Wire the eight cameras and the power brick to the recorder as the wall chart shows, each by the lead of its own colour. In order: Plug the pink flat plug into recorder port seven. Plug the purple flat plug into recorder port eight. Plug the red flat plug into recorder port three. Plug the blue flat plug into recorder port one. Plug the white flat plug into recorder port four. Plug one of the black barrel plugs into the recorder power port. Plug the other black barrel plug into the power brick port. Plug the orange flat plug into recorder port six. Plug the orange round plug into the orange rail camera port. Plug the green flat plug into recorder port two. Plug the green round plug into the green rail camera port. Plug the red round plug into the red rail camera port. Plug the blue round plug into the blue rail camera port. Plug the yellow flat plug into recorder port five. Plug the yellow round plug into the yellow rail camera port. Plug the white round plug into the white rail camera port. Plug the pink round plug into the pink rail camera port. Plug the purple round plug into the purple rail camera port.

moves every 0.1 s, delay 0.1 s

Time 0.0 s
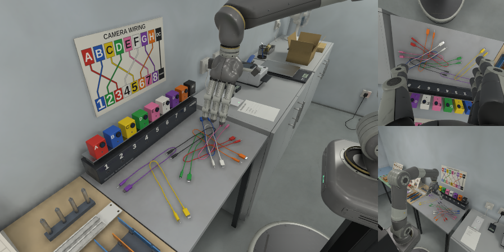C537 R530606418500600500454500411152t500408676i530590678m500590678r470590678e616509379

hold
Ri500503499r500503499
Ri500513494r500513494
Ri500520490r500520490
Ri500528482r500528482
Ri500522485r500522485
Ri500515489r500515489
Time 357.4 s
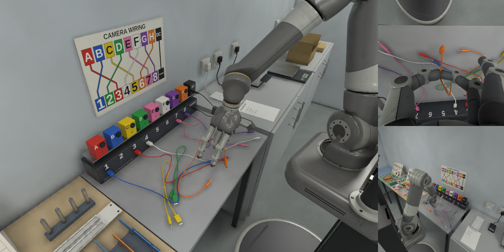C537 R532651412489599497442491419000t500489658i530595676m500507660r470594676e608512408

R509508511500491500500
R505504506
hold
R501500499501500500500
hold
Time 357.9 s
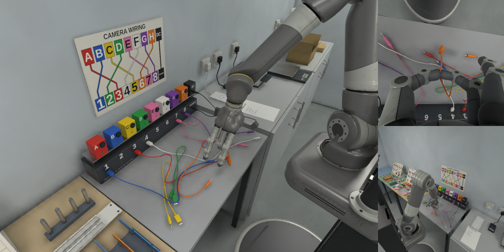C537 R535653415489599496449492415000t500489658i530595676m500507660r470594676e609512411

hold
hold
hold
hold
hold
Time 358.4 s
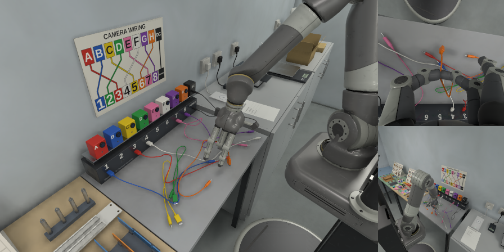C537 R535653415489599497449492415000t500489658i530595676m500507660r470594676e609512411

hold
hold
hold
hold
hold
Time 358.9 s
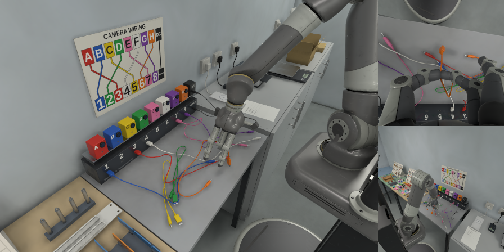C537 R535653415489599497449492415000t500489658i530595676m500507660r470594676e609512411

hold
hold
hold
hold
hold
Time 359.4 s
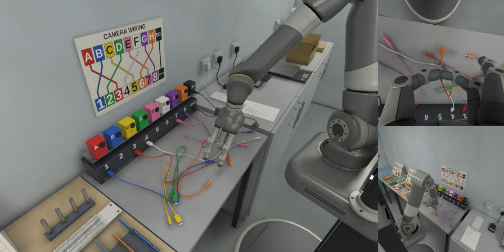C537 R535653415489599497449492415000t500489658i530595676m500507660r470594676e609512411

hold
hold
hold
hold
R498505499
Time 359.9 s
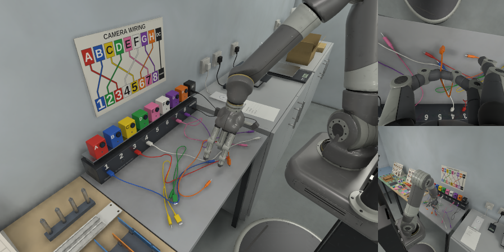C537 R535653415489599497449492415000t500489658i530595676m500507660r470594676e609512411

R495511497
R492514495500499500500
R491513493
R489512492499498501500
R487511491499496501500
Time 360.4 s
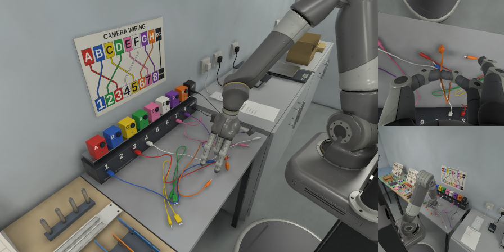C537 R530660412489599496450491414000t500489658i530595676m500507660r470594676e602516417

R486510491500496500500
R486509490500496500500
R486510491499495501500
R487512492499495501500
R489514493499495501500
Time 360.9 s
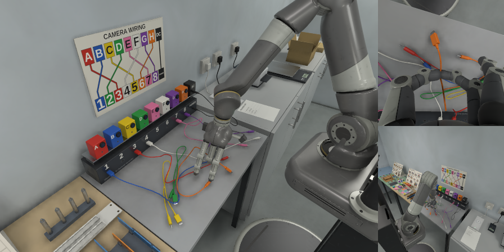C537 R523666407490599494458490410000t500489658i530595676m500507660r470594676e592522421

R489514493499495501500
R491514495499496501500
R493513495499497501500
R495513496
R497512497
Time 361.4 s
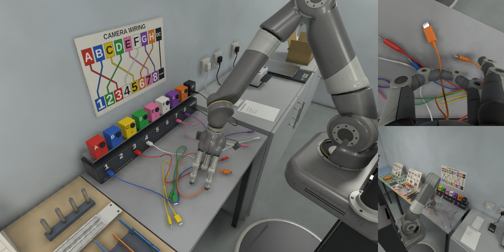C537 R518674404489599491464488407000t500489658i530595676m500507660r470594676e584527425

R498507498
hold
hold
hold
hold
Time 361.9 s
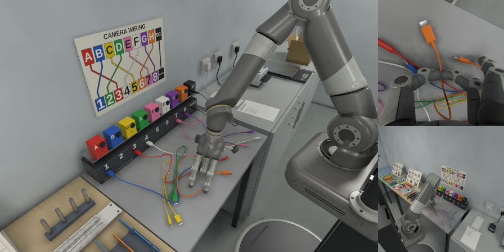C537 R517676403489599491464488407000t500489658i530595676m500507660r470594676e582528425

hold
hold
hold
hold
Rt500507496i500502499m500488493r500502499
Rt500499498i500513493m500499497r500513493
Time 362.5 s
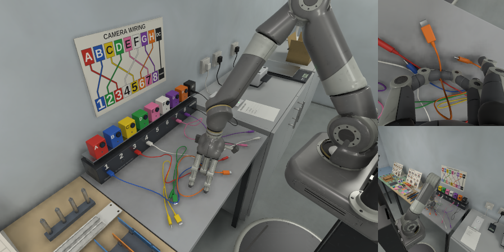C537 R517676403489599491464488407000t500489658i530595676m500507660r470594676e582528425

Rt500488501i500523487m500513500r500525485
Rt500484500i500527482m500519500
Rt500484501i500518487m500519501r500516489
Rt500490501i500510492m500511501r500510492
Rt500496500m500503500
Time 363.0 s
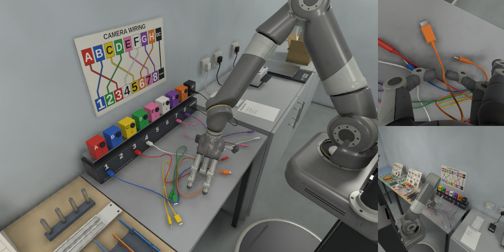C537 R517676403489599491464488407027t500474658i530622659m500525660r470619661e582528425

hold
Rm500499500
hold
R500498500
R500494500
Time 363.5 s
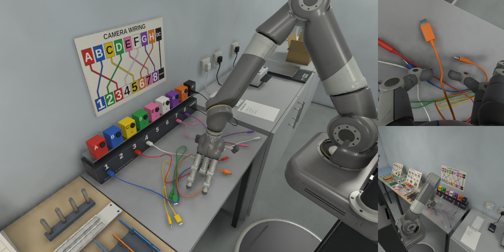C537 R517676403489599491464488407030t500472658i530625657m500526660r470624657e582528425

R500490500
R500487500
R500483501
R500478500
R500476500
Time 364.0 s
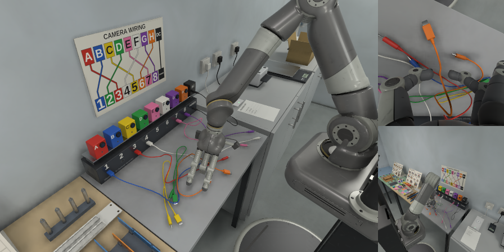C537 R517669404489599491464488407030t500472658i530625657m500526660r470624657e589524423

R500477500
R500482500
hold
hold
R500500500
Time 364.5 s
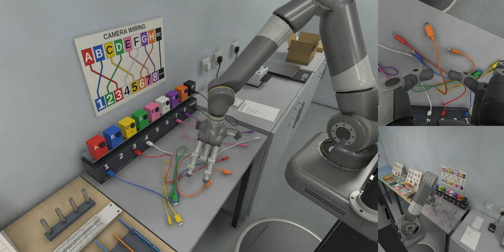C537 R517660403489599491464488407030t500472658i530625657m500526660r470624657e594521421

hold
hold
hold
R503500500501507500500t500501500m500498500
R506500500501516500500t500504499i500498502m500494498r500497503
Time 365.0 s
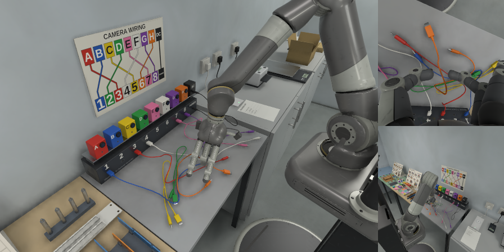C537 R518660403489599491463488408030t500472658i530625657m500526660r470624657e594520420

R509500498500526499500t500502499i500499500m500497499r500500501
R511500498500534499500t500505498i500497502m500493497r500495504
R511500499501539500500t500500501i500502498m500502501r500501499
R510500499501542499500t500500501r500502498
R509500499501543499500i500505496r500505496
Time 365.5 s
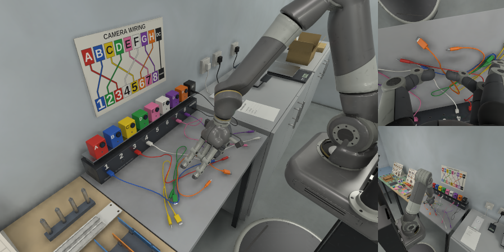C537 R523660403487599500417489446022t500475657i530620662m500521659r470619662e594514405

R509500499501543499500i500505496r500505496
R509500498500543499500
R509500499500544499500i500501498
R509501500500545499500i500501499
R509501499500545499500i500502498r500502498
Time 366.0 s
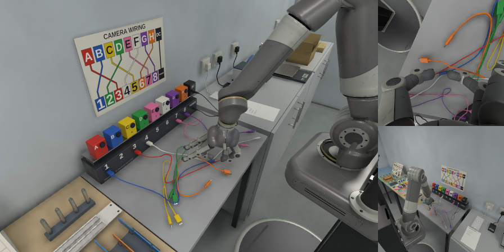C537 R528660403493599509404491527026t500474658i530622659m500524660r470623659e592513395

R508501499499545499500i500505496
R509502499499545499500i500504496
R510503500499545499500i500502498
R511503500499544499500
R511506499499537499500
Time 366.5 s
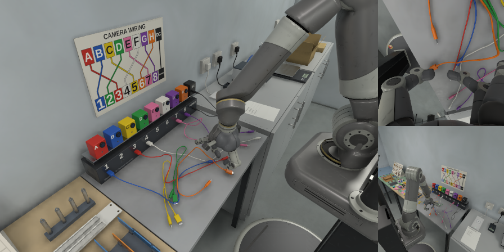C537 R533661402504600509460493592026t500474658i530625657m500524660r470623659e590513392

R511511499499527500500
R508511500500515500500
R504509500500505500500e494503506
R501506500
R500502501
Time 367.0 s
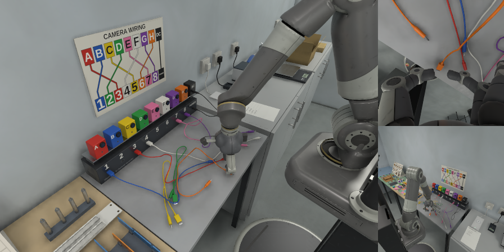C537 R538666402507600506495495600026t500474658i530625657m500524660r470623659e586515394

R500500500500500500500
hold
hold
R501503500500506500500
R503506501500511500500
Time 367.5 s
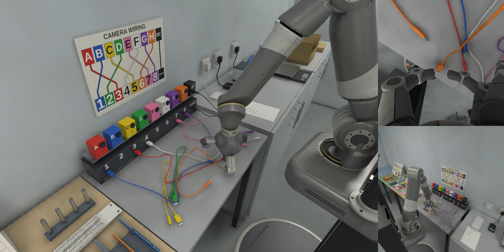C537 R538667402507600506496495600026t500474658i530625657m500524660r470623659e586515394

R504507501500513500500
R504507501500513500500
R503507501500513500500
R503508502500513500500
R502510501500508500500
